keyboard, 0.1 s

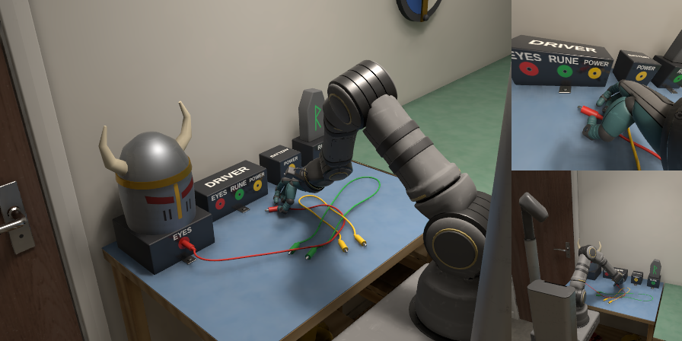R 7 648 1110, -53 84 -11, -19 0 98, 13, tips 14 22 90, 14 58 92, 5 37 62. Base. Camera 655, -3 44 90, 100 7 0

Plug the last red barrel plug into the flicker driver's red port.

> a1 x1
